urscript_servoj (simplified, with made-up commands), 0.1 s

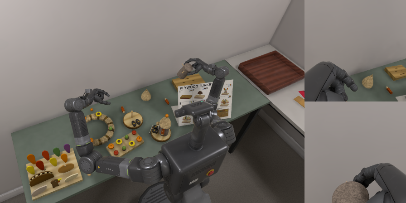R joints 51 23 25 110 53 -98 31, 523 -322 347, 41 69 -59, 91 -25 34, 54, tips 16 10 124, 24 79 125, 7 79 125, -10 43 56, -22 42 51. L joints 62 42 -11 86 97 -91 33, 513 231 330, -24 -78 -57, -95 30 0, 27, tips 15 -18 124, 15 -76 126, 6 -44 74, -10 -40 66, -22 -39 60. Torso joints 269. Base. Camera -370 525 1374, 55 -37 -75, -49 -87 7
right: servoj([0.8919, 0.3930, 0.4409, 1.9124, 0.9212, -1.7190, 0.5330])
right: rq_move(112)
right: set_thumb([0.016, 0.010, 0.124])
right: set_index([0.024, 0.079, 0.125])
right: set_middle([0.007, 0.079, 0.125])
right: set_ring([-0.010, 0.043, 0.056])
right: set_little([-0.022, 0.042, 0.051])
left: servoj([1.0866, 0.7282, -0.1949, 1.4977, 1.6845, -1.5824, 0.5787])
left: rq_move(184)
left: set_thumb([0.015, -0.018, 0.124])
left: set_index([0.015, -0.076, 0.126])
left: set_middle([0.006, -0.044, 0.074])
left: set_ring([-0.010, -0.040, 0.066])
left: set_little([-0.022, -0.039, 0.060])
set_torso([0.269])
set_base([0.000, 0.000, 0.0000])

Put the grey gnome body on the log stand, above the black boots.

right: servoj([0.9481, 0.3692, 0.3584, 1.8742, 1.0214, -1.7388, 0.3924])
right: rq_move(150)
right: set_thumb([0.018, 0.032, 0.121])
right: set_index([0.023, 0.068, 0.124])
right: set_middle([0.006, 0.069, 0.123])
right: set_little([-0.022, 0.041, 0.051])
left: servoj([1.0842, 0.7284, -0.1946, 1.4980, 1.6843, -1.5816, 0.5775])
left: set_ring([-0.010, -0.040, 0.065])
left: set_little([-0.021, -0.039, 0.060])
